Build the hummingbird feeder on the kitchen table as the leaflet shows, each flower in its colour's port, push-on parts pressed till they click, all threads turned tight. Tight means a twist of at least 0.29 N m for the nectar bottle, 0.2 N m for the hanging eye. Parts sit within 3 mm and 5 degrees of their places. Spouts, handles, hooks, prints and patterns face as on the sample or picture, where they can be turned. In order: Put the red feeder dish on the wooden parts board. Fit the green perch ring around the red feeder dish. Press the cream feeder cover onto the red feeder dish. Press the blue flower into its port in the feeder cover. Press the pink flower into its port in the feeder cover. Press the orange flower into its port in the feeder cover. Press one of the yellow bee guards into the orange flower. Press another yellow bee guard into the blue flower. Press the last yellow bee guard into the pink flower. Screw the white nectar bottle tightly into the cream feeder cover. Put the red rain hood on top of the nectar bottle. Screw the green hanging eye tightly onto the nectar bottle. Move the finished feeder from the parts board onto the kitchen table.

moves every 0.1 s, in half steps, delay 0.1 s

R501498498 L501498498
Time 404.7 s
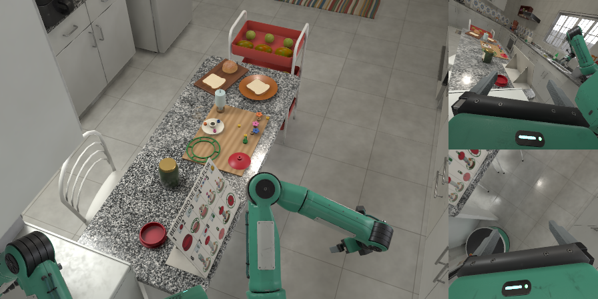C548 R592833438481590539592502539110e517761443 L346825427582507556556472422110e361751387

R501494498 L501494498
R501486498e498490501 L501486498e499490502
R499474496e498476501 L499476496e497478503
R499464496e498464501 L499464496e497468503
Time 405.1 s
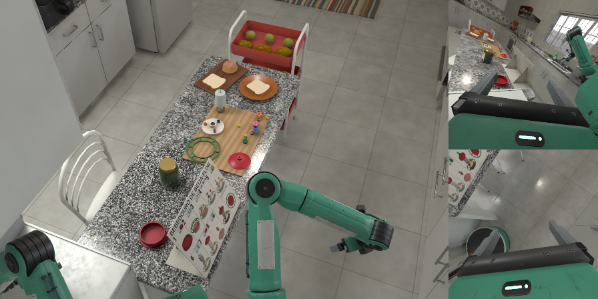C548 R592830438481590539592502539110e517758443 L346822427582507556556472422110e361748387

R501454498e496460501 L501454498e499460502
R501444498e494456498 L501444498e502452499
R501446498e494456498 L501446498e502454499
R501454498e496460501 L501454498e500460500
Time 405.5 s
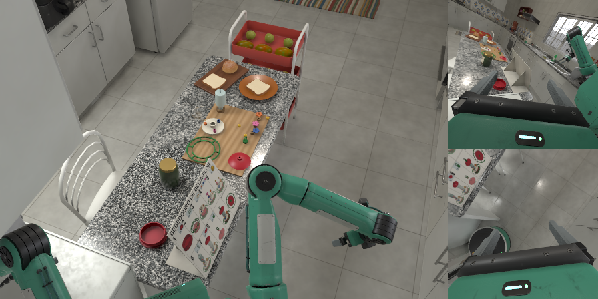C548 R592819438481590539592502539110e517748442 L346811427582507556556472422110e362738386

R499460498e498462501 L501460498e497464503
R499460498e497462503 L499460498e497462503
R501458498e498460501 L499458498e497462503
R501456498e498460501 L501456496e499460502
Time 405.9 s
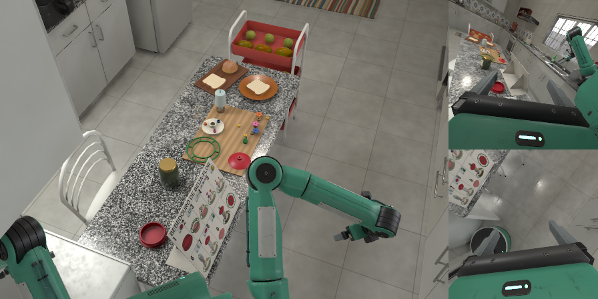C548 R592811438481590539592502539110e517740443 L346803427582507556556472422110e362729387

R501454498e496460501 L501454496e499460502
R501456496e496460501 L501454498e499460502
R499458498e496460501 L499458498e499462504
R499458498e498460501 L501460498e497462503
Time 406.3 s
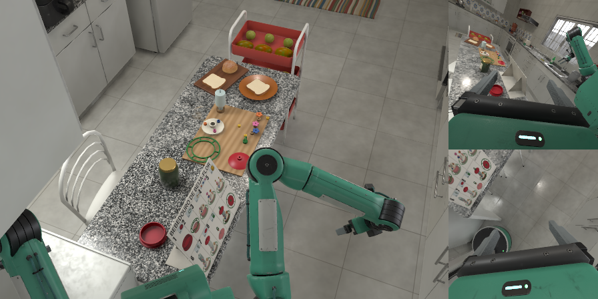C548 R592802438481590539592502539110e517731442 L346793427582507556556472422110e362720386

R501456498e498460501 L501456498e498460501
R501456496e498460501 L501456496e499462502
R501458496e496462501 L499458496e499462504
R499460498e497462503 L499460498e497464503
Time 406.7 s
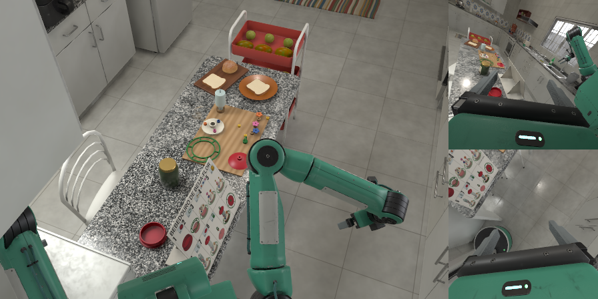C548 R592793438481590539592502539110e517722442 L346785427582507556556472422110e362712387

R500500500e496502501 L500498500
R501494498e496498501
hold
hold
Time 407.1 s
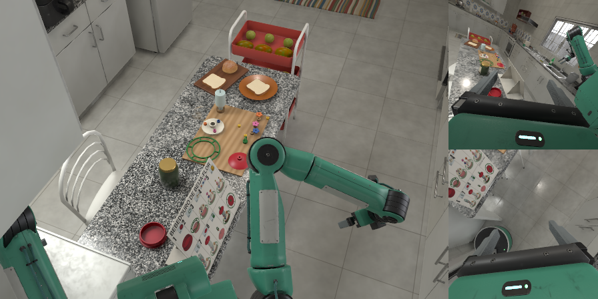C548 R592793438481590539592502539110e517722442 L347785427582507556556472422110e362712387

hold
L501500498
L501508498
L499514498
L498518499
L499510498
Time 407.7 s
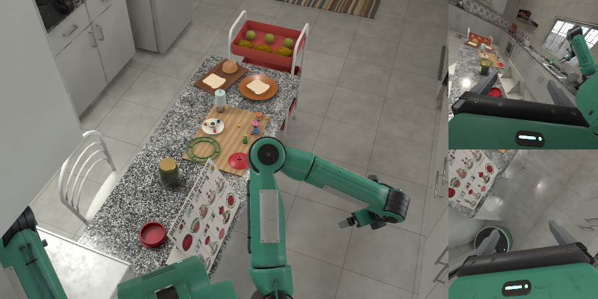C548 R592793438481590539592502539110e517722443 L346788428582507556556472422110e361713388

hold
hold
hold
hold
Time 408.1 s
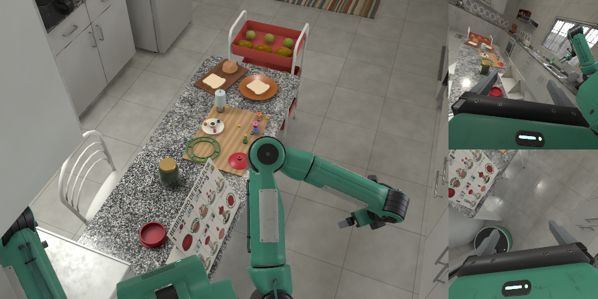C548 R592793438481590539592502539110e517722443 L346788427582507556556472422110e360714388

L499502498
L493512494495500503500
L487526488488498505500
L479542480479496507500e501526525
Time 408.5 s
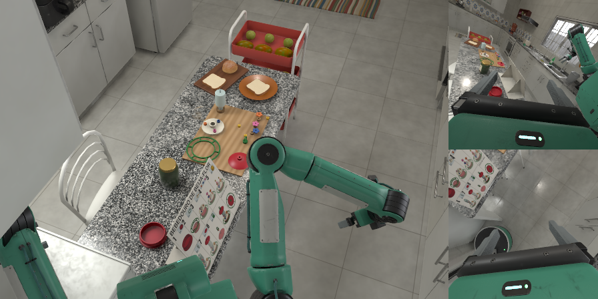C548 R592793438481590539592502539110e517722443 L345790427582510556557471423110e360715389

L470558471473496509500e503538534
L462572463465496513500e504550540
L455582453458496518500e504558545
L448588440451496520500e505568549
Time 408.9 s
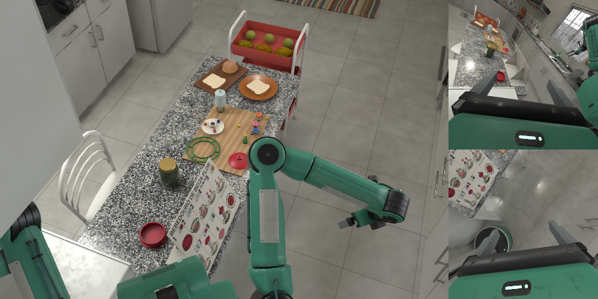C548 R592793438481590539592502539110e517722443 L339804421579528555562459433110e361724397

L443592429446494523500e507578550
L440590415442494524500e509588550
L436582406437496526500e514594549
L434570399434498530500e518604548
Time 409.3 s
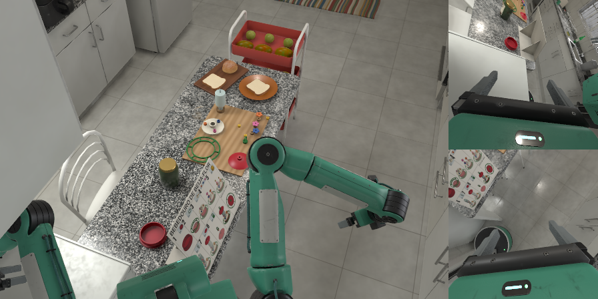C548 R592793438481590539592502539110e517722442 L328821407571556543570448451110e362737405

L431558394433500532500e521608543
L431542394431502533500e525616538
L433526397430504535500e525618530
L436510406432506536500e529616522
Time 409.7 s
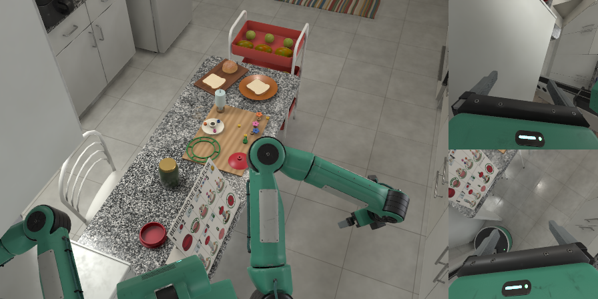C548 R592793438481590539592502539110e517722443 L312834383552585502584449481110e367765415

L441494418434508536500e529620514
L446482431437510535500e537614510
L450474447441512534500e535610501
L457472461445512533500e533606494
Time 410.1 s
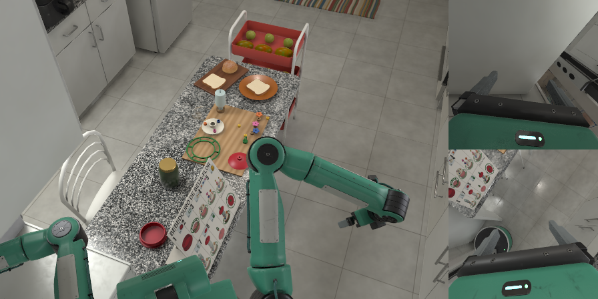C548 R592793438481590539592502539110e517722442 L299833368528587459594467496110e373789417

L463468475450514530500e534594490
L471468486457514528500e532584488
L476470496463514523500e529574485
L483474502468512520500e525564484
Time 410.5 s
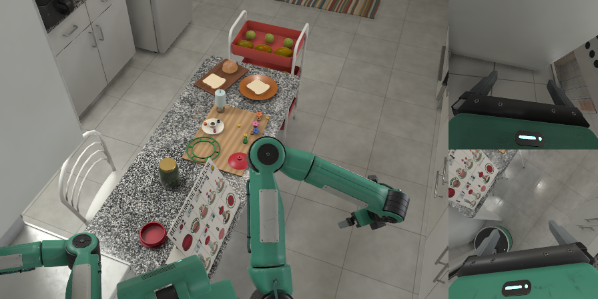C548 R592793438481590539592502539110e517722442 L292826363505571430599487495110e380807414

L486480507475512516500e523552485
L490486506482510514500e518538488
L495490505487506509500e510524492
L498494501493504504500e505514495
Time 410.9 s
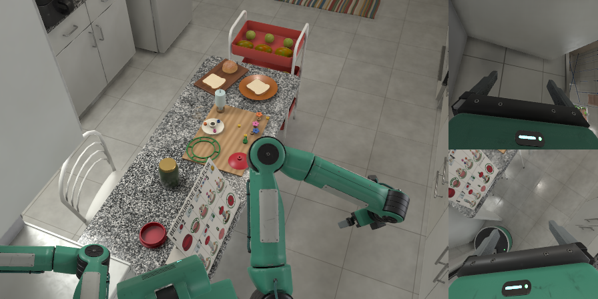C548 R592793438481590539592502539110e517722443 L289823365492557419599497488110e383815412

hold
hold
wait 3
L499498496
hold
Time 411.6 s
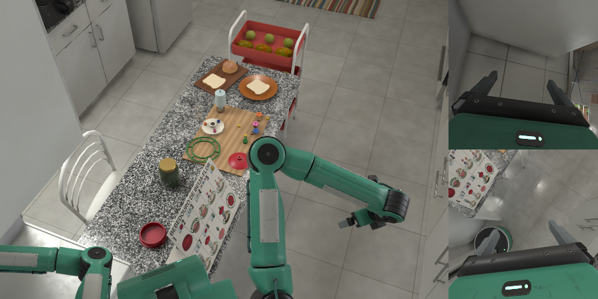C548 R592793438481590539592502539110e517722443 L289822365490556417599498487110e384816412

hold
hold
L499496498
L497488497497498503500
L495472495496498507500
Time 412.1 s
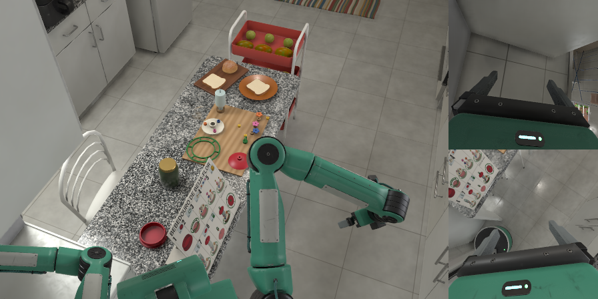C548 R592793438481590539592502539110e517722443 L289821365490555417599499488110e383816412

L495454495493498511500e489506495
L495434496490496514500e483510493
L495420496485494517500e477510492
L501402498484492522500e475508491
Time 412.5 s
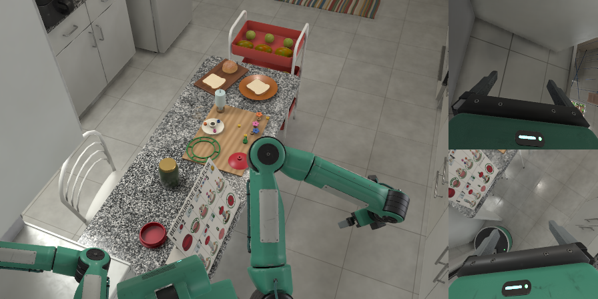C548 R592793438481590539592502539110e517722443 L288811365488549414599506490110e382817411

L506388502481490526500e472508488
L517378507478490529500e470510488
L528368512476488535500e468510487
L541364517475486539500e465512484
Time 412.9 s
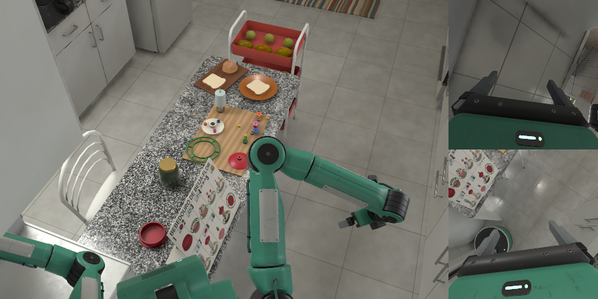C548 R592793438481590539592502539110e517722443 L291783367486531406596528495110e374819408

L554362523472484542500e458514480
L565364528470482548500e453516475
L577366531467482553500e444514470
L584372535463480558500e433514463
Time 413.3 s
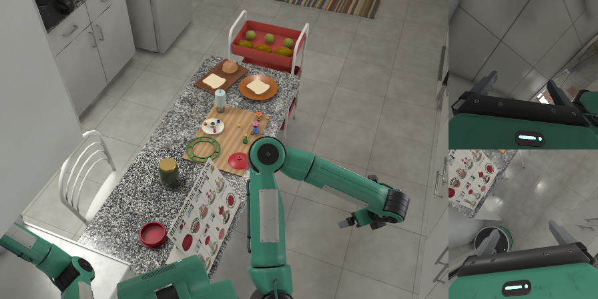C548 R592793438481590539592502539110e517722443 L305754373491506401581559497110e365821404

L591384539460478564500e421512454
L595398547456476569500e411508445
L597420555452476570500e407504437
L596446565448476569500e407502429
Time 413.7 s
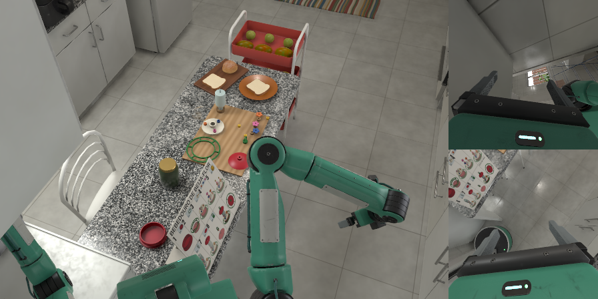C548 R592793438481590539592502539110e517722443 L325732383512476404546587484110e347823393

L594472573446476568500e410496426
L589500578447478566500e415492423
L580526580448480563500e423488425
L566548576449480559500e433488426
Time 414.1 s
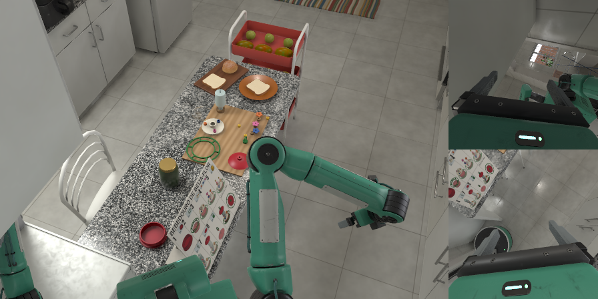C548 R592793438481590539592502539110e517722443 L341730398538457418511590458110e333822381

L554564569450482553500e441486428
L540574559454484548500e447482434
L528578549459486543500e456482440
L519578538463488538500e462482448
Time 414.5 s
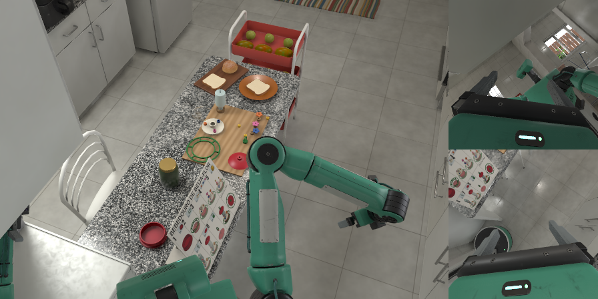C548 R592793438481590539592502539110e517722443 L352747414567452443485566427110e319819363

L513572528469490531500e471484455
L507560519475492524500e478486465
L503546511480494519500e484488475
L502532507486496513500e490492485
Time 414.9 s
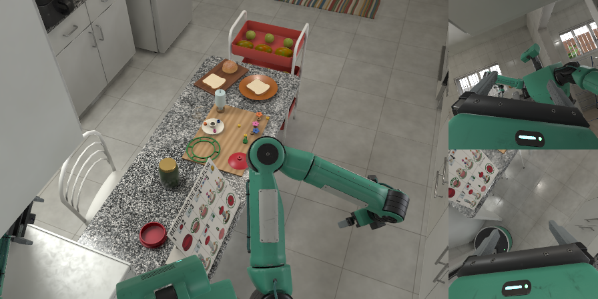C548 R592793438481590539592502539110e517722443 L354759419577455456479548415110e314816356

L501516502494498507500
hold
hold
hold
hold
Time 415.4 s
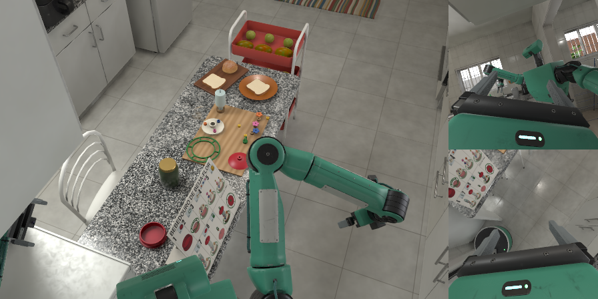C548 R592793438481590539592502539110e517722443 L354762419580456459479544413110e312815353

hold
L503496497
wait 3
R504500493495508496500 L511510505494500509460
R506500487488516491500 L522524512485500519460
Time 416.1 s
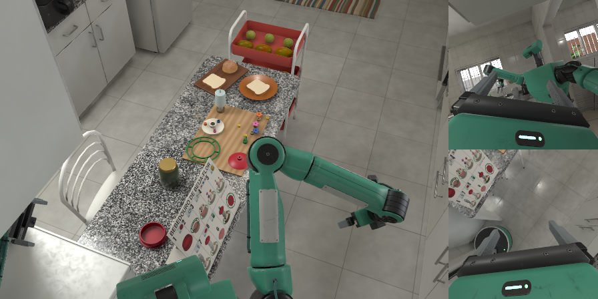C548 R592793438482590539592502538110e516723443 L354762419580457459478543413110e312815353

R505500481481524487500 L532540519477500531460
R507502475474532482500 L539552525471500540460
R509502467468538479500 L547562532465500546460
R510502463467542477500 L553570535462500550500
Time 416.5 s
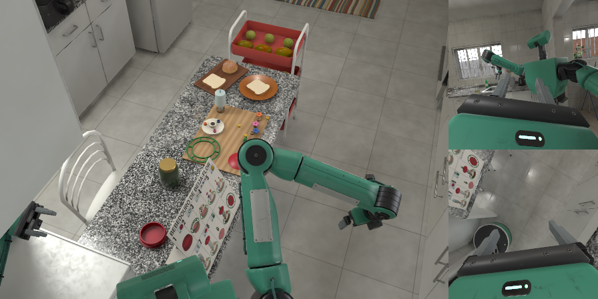C548 R593794434499596526598496519110e506733448 L362772425589470465470520407033e311812353

R513496460468544473500 L555572536461498552500e496472515
R513488458469544469500 L553574535461496554500e496468522
R514478456474544466500 L546578535463492554500
R512472456477544463500 L541584540464488555500
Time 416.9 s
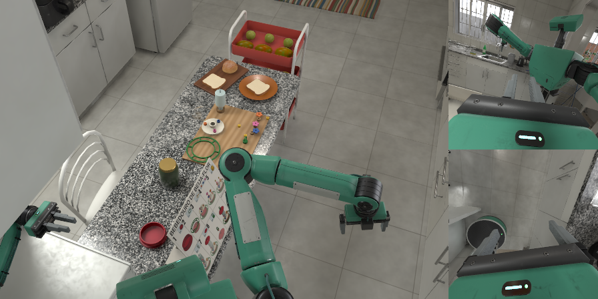C548 R595792426524597500597477490110e495751453 L373788433596496472472480406026e310806357

R513464454479544461500 L536588543466484555500
R511458453480544459500 L532590544468480556500
R509448453482542458500 L529590545471478554500
R503440451485540457500 L527590547471476554500
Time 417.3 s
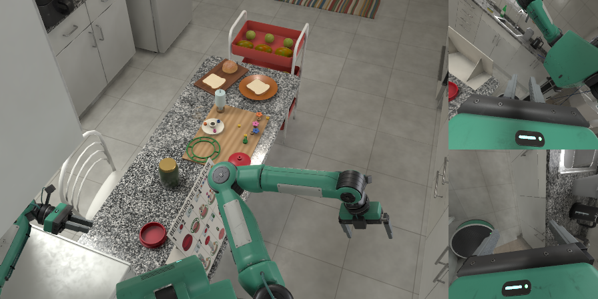C548 R597784416547585475578447466110e489771455 L380807443594529481497451413026e312802362

R499432452487540455500 L524588550473472553500e512470539
R493426450488538453500 L520586555479466554500
R486418451488538451500 L515582560485462554500
R478412451490538452500 L514580564490460551500
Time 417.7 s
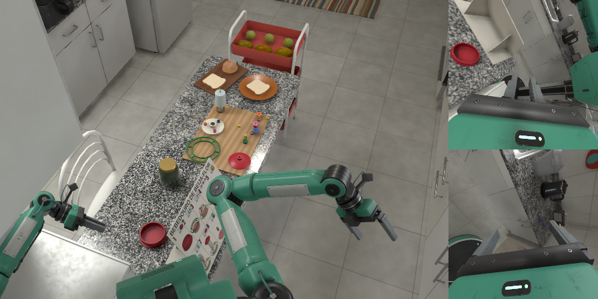C548 R596769406562563453544423454110e490787455 L384826454579560492537442427026e314796370

R467408454491536450500 L513576568495458550500
R458406456491536450500e545572496 L516576571501456550500
R447404457493538450500 L525574577510456548500
R437404458493538450500 L537572585518456546500
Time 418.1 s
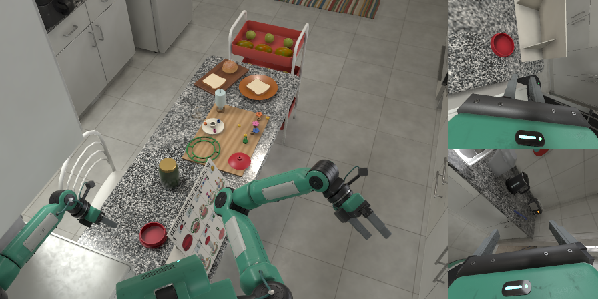C548 R590752398565539435506412453110e496798454 L386841468556582508571457444026e318793377

R424410461493538450500 L549570588526458542500
R412416464493538450500 L552576584529462537500
R403422467495538451500 L542590567524472527500
R394428471496540453500e580530495 L531606546516484517500
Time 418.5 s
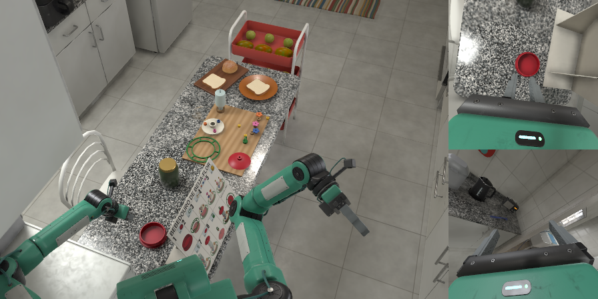C548 R574733391555514417462417461110e508808454 L395857486523591534593490465026e330791391

R384440477498542454500 L518608526510492509500
R380456484498540454500 L509598511
R389468489499536458500 L505576504
R403476490501532465500 L502552501
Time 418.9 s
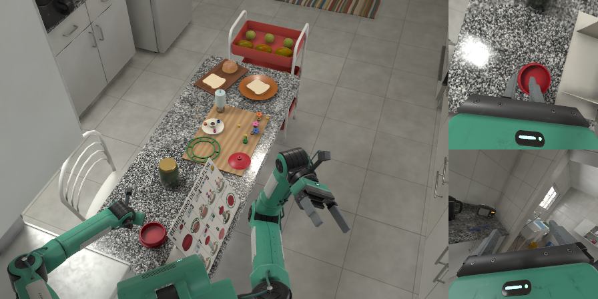C548 R547720387529495404423439480110e526813452 L399881494512589543596500472026e341804398

R427484493500526475500 L502524499500500500500e513510506
R450490495500518484500
R474494495500510492500
R491496495 L499500498
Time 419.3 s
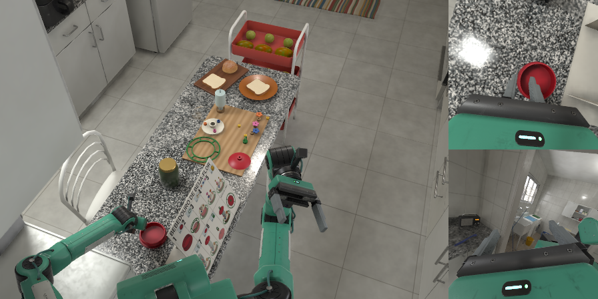C548 R533717386512492401412453493110e533812451 L400886494513589543596500472026e343805399

L499500498
hold
hold
hold
R500498494
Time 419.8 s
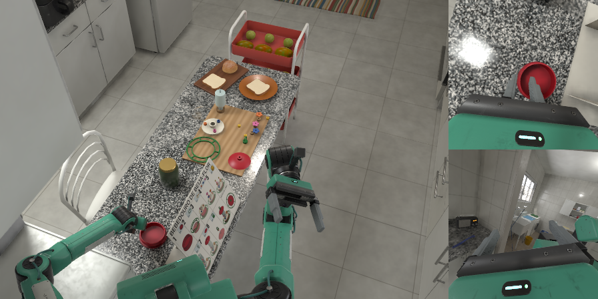C548 R533717386511492401412454494110e534812451 L400886494513590543596500472026e343805399

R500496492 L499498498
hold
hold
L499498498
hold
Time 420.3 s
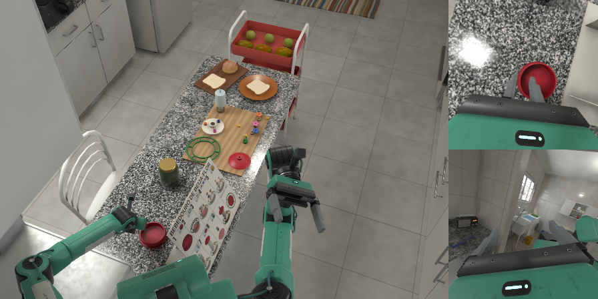C548 R533716385511492401412454494110e534812452 L400886494513590543596500472026e343805399

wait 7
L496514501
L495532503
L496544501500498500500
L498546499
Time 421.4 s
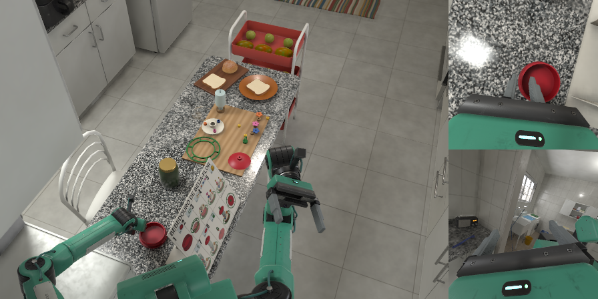C548 R533716385511492401412454494110e534812452 L399892495512590543596500472026e345808399

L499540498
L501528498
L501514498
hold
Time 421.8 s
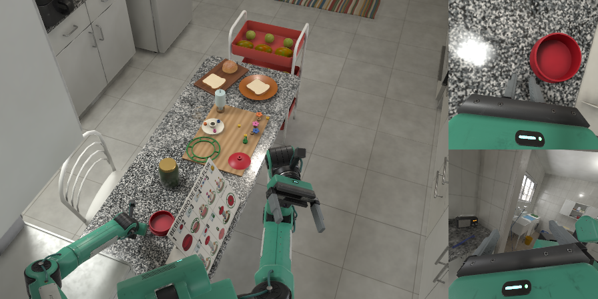C548 R533716385511492401412454494110e534812452 L399899495512590543596500473026e347812399

L499498498
hold
L499494498
L501480498
L503464503
L517456523500502500500
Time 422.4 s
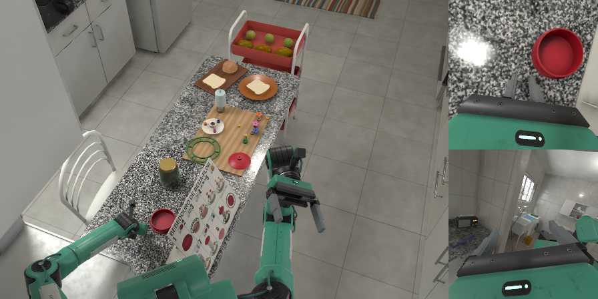C548 R533716385511492401412454494110e534812452 L399897496512590543596500473026e346810399

L527458545500504500500
L535462555500506500500
L533466553
L526472540500504500500
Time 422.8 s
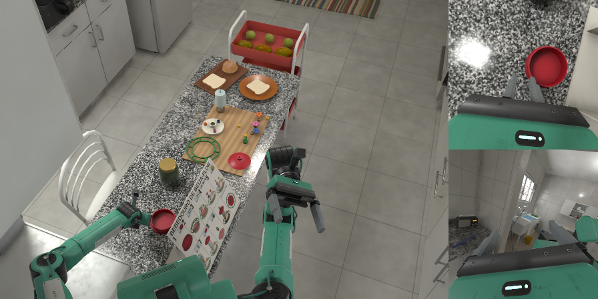C548 R533716385511492401412454494110e534812452 L405889505513590542595500470026e356808406

L517480528
L509488513
hold
L499498498
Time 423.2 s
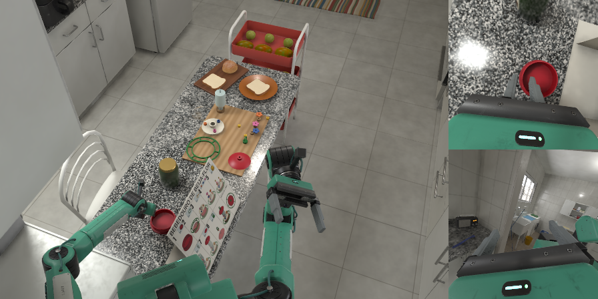C548 R533716385511492401412454494110e534812452 L408885511514590542595500469026e360807408

hold
hold
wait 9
L503514505
L506532510
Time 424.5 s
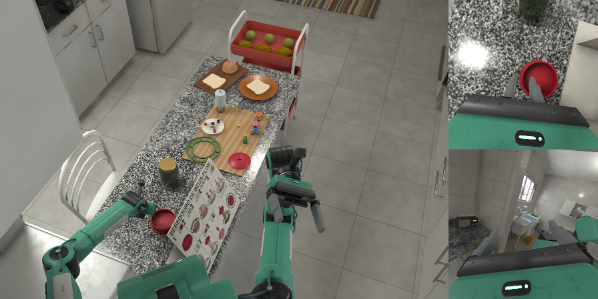C548 R533716385511492401412454494110e534812452 L408887511514590542595500469026e361808408

L505546505
L501548502502502501500
L499544498
L499530498
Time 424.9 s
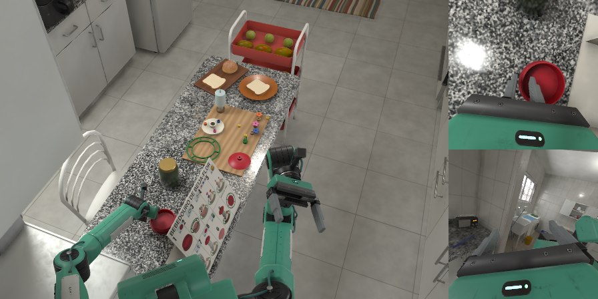C548 R533716385511492401412454494110e534812452 L409896513514590542595500468026e367813409

L499514496
hold
hold
L499498498
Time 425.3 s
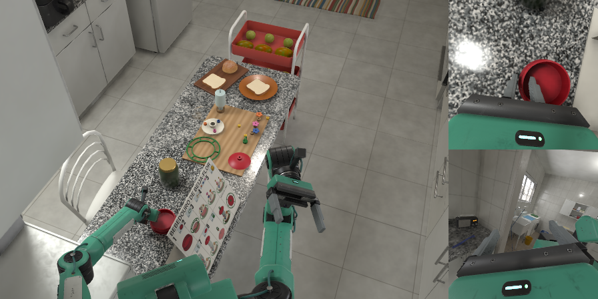C548 R533716385511492401412454494110e534812452 L409899512514590542595500468026e369815408

hold
hold
R477502500502506492500 L499496496500500500474
R451508505503514482500
R427514511503524474500 L499496498
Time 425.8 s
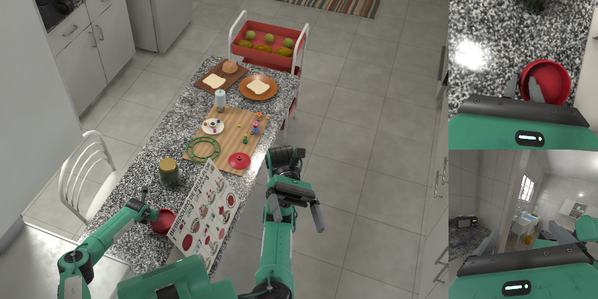C548 R530717386508492401410457496110e536812451 L409899512514590542595500468011e369815408

R407518516503530466500e562504484 L499494498
R392526523503536457500 L499476496
R384538529506542454500 L492452492
R389552536509544453500 L470434481
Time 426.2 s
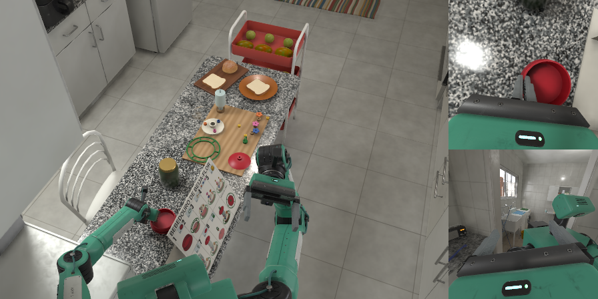C548 R510722391484496401403482517110e550811448 L409896512514590542595500468003e366812408

R395564544509544453500 L445426464
R405572551509544453500 L428418453
R414580556509544453500 L419412449e399444458
R430588560509544453500 L415410446e405442453
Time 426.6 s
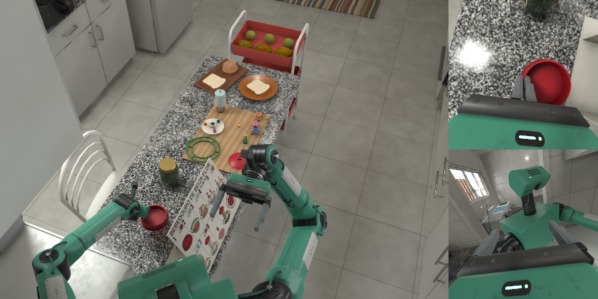C548 R489736401456512411412513545110e563807443 L397880505514589543595501468003e345802401

R445594566511542451500 L415410446
R456598569511542451500 L415410446
R466600574511544451500 L415410446
R478602575511544453500 L415410446499498498500
